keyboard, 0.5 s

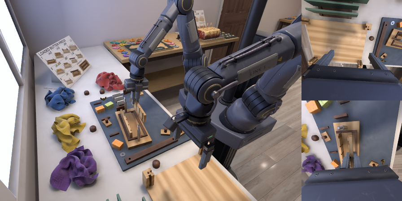R -72 530 736, -9 99 -7, 91 11 40, 11. L 121 422 343, 0 100 0, -48 0 88, 110. Base. Camera 1486, 1 58 81, 100 -2 0

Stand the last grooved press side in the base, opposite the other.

R> d1 f62 s1 e1 x11
